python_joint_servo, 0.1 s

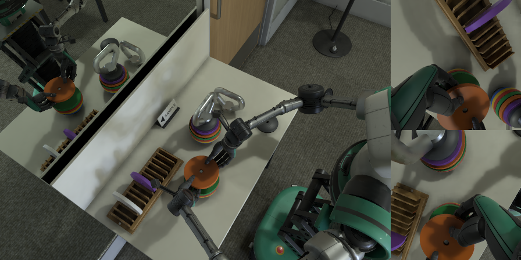R joints 67 5 -67 83 50 -86 172, 518 155 142, 32 76 -56, -1 -59 -81, 12, tips 15 36 123, 19 64 125, 4 61 124, -13 59 121, -29 60 109. L joints 100 68 -109 92 115 -56 104, 529 252 140, 12 -90 -43, -14 -44 89, 8, tips 17 -36 123, 21 -61 126, 4 -58 126, -13 -56 121, -27 -57 109. Torso joints 275. Base. Camera 264 560 1240, 29 -39 -87, -84 -55 -4
right.servo_j([1.162, 0.080, -1.161, 1.454, 0.873, -1.494, 2.996])
right.gripper.move(0.012)
right.move_thumb(0.015, 0.036, 0.123)
right.move_index(0.019, 0.064, 0.125)
right.move_middle(0.004, 0.061, 0.124)
right.move_ring(-0.013, 0.059, 0.121)
right.move_little(-0.029, 0.060, 0.109)
left.servo_j([1.741, 1.183, -1.899, 1.607, 2.012, -0.979, 1.808])
left.gripper.move(0.008)
left.move_thumb(0.017, -0.036, 0.123)
left.move_index(0.021, -0.061, 0.126)
left.move_middle(0.004, -0.058, 0.126)
left.move_ring(-0.013, -0.056, 0.121)
left.move_little(-0.027, -0.057, 0.109)
torso.move(0.275)
base.move(0.000, 0.000, 0.000)

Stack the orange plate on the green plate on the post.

right.servo_j([1.166, 0.081, -1.161, 1.459, 0.875, -1.507, 2.998])
right.gripper.move(0.001)
right.move_thumb(0.014, 0.057, 0.114)
right.move_index(0.020, 0.044, 0.118)
right.move_middle(0.005, 0.053, 0.120)
right.move_ring(-0.012, 0.055, 0.120)
right.move_little(-0.028, 0.059, 0.109)
left.servo_j([1.749, 1.182, -1.905, 1.617, 1.987, -0.984, 1.829])
left.gripper.move(0.000)
left.move_thumb(0.014, -0.061, 0.113)
left.move_index(0.020, -0.036, 0.115)
left.move_middle(0.005, -0.048, 0.121)
left.move_ring(-0.012, -0.054, 0.120)
left.move_little(-0.026, -0.054, 0.108)
